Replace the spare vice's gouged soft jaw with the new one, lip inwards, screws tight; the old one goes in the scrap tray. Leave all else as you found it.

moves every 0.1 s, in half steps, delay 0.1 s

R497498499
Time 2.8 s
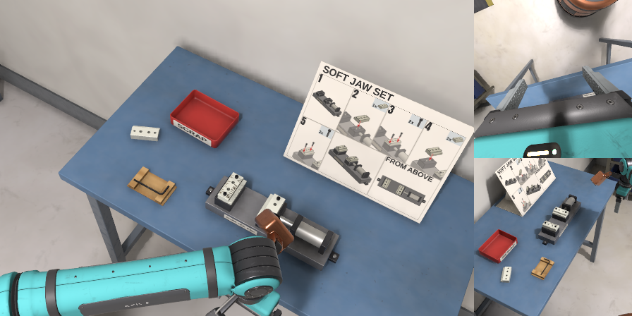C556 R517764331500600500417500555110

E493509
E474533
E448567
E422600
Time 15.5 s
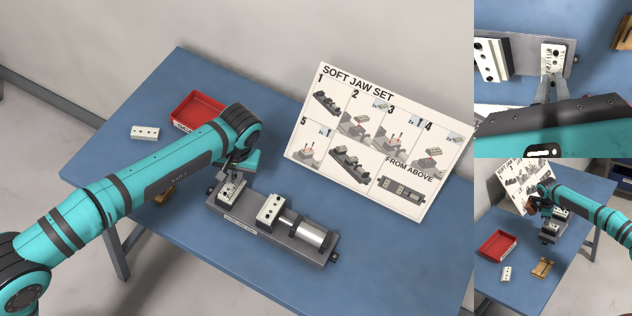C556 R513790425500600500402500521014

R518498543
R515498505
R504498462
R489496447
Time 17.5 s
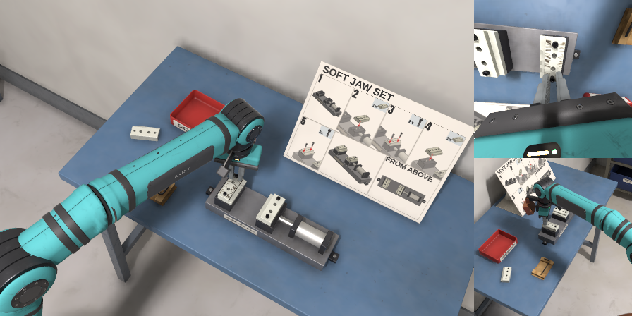C556 R514790427500600500402500521013

hold
R503496497
R509496494
R507498484
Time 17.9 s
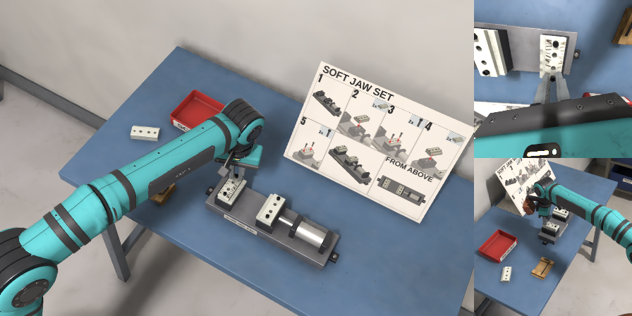C556 R515790427500600500402500521013

R499498476
R485498479
R478498492
R484498522
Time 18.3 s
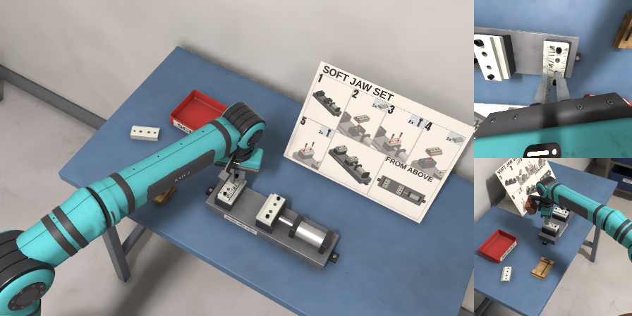C556 R514790424500600500402500521013

R497498546
R511498543
R517498521
R510498481
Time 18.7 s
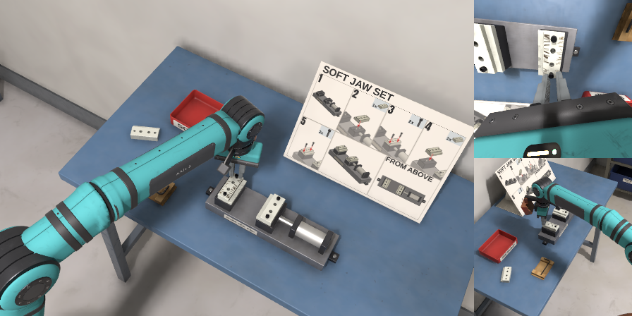C556 R515790430500600500402500521013

R499496455
R483496459
R475496481
R483498518
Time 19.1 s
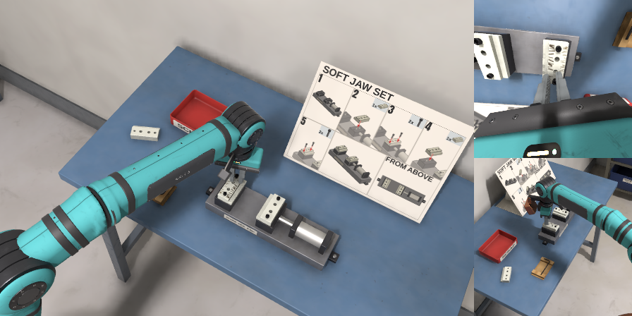C556 R514790425500600500402500521013

R495498544
R511498543
R517498521
R510498481
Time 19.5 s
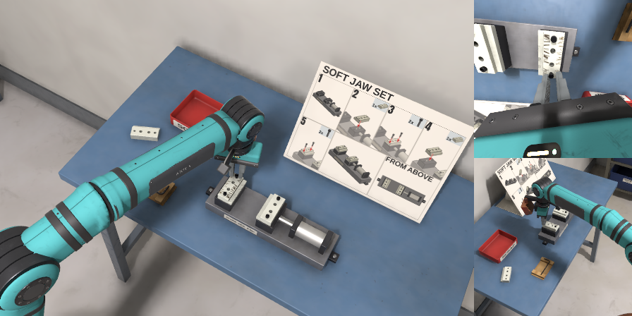C556 R515790430500600500402500521013

R498496453
R483496457
R475496479
R481498506
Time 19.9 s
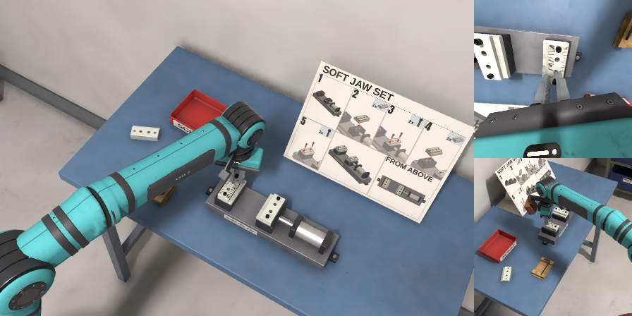C556 R514790424500600500402500521013

R490498522
R503498522
R505498515
R503498505
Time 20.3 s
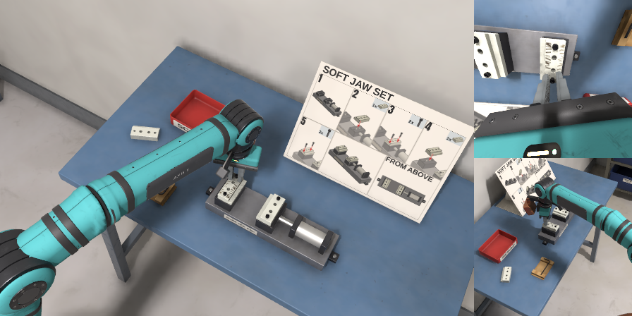C556 R514790427500600500402500521013

hold
hold
hold
R498496498500500500487
hold
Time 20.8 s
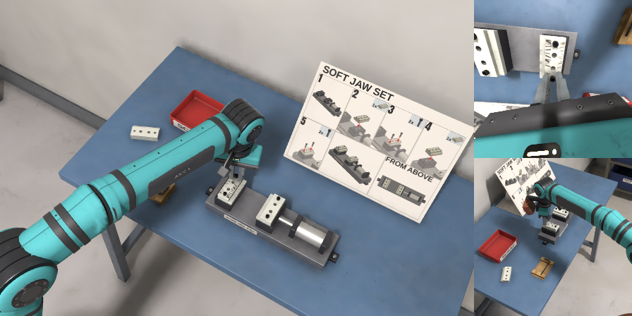C556 R514790427500600500402500521011

hold
hold
R496492501
R496484501
R496466501
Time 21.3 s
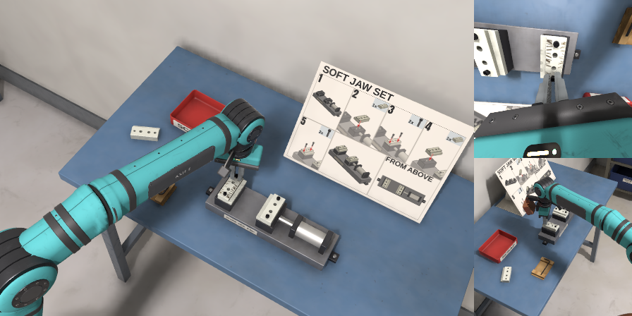C556 R515790427500600500402500521009

R498446498
R483440508
R458446523500502500500
R428460544500504500500
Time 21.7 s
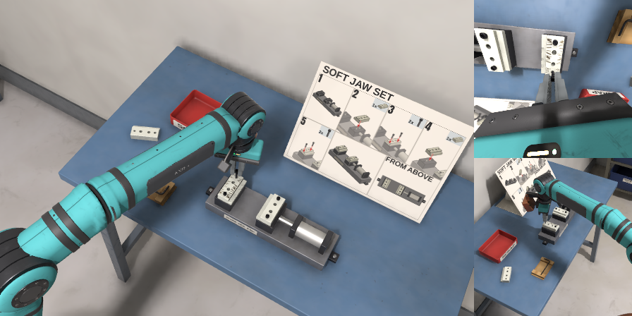C556 R513782428500600500402500521008

R405474562
R389484572500506500500
R384490574500506500500
R380494576500508500500
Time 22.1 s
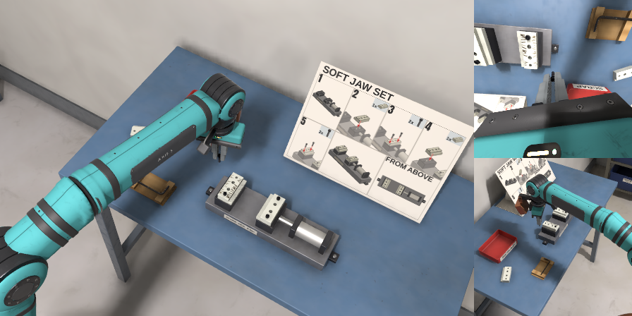C556 R498778438500600500403500524008

R381498575
R381502576502508501500
R382504576502508501500
R380506575502508501500
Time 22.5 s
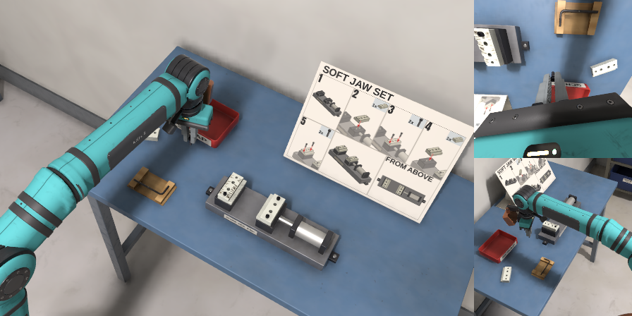C556 R479778451500600500404501528008

R380508575500508500500
R381514574500508500500
R383522575501506502500
R391536570501506502500
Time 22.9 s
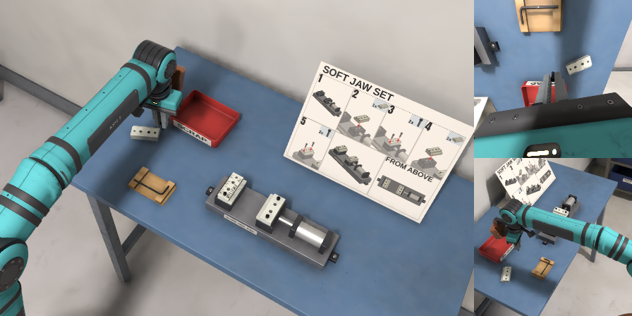C556 R459780464501600499405501532008

R397552565501506502500
R417566553501506502500
R441574536
R465568520503504501500
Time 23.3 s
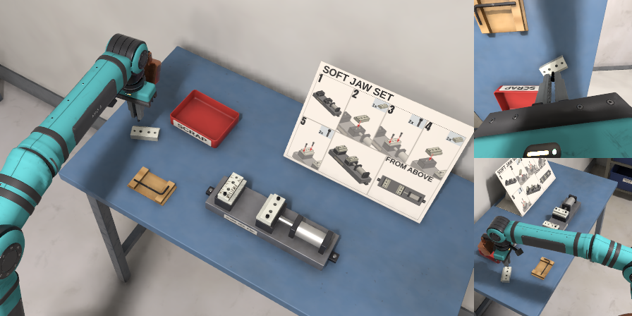C556 R443789474500600499406501535008

R484552508
R494532502
hold
hold
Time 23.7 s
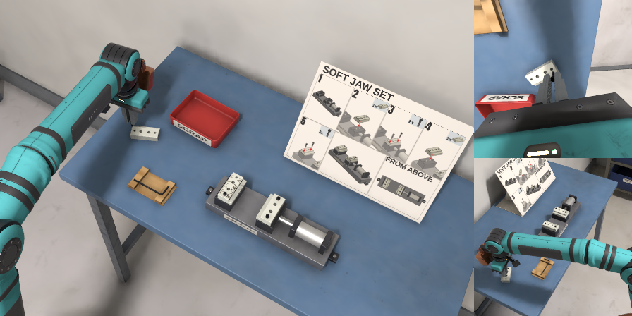C556 R440798476500600500407500536008

hold
hold
R499498498
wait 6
R502496495
hold
hold
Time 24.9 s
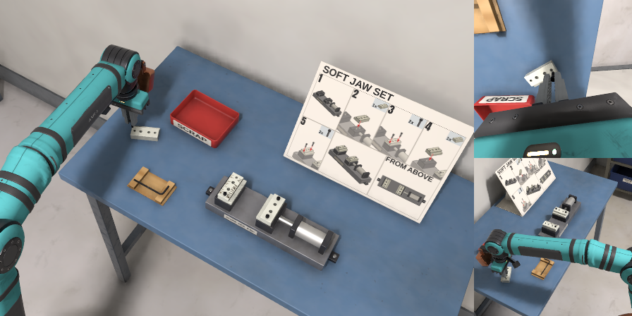C556 R440798476500600500407500536008

hold
hold
R502504499
R504512499
R506522498
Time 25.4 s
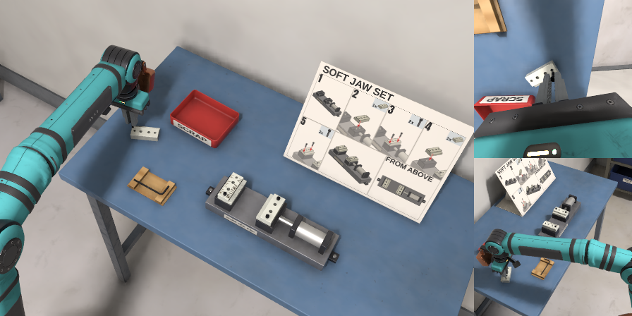C556 R440799476500600500407500536008

R507526497
R505530496502500499500
R503530497
R501526497
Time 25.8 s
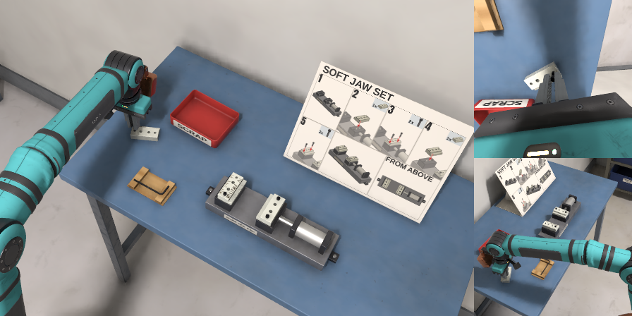C556 R441804476500600501407500536008

R499518498
R499510498
R499504498
hold
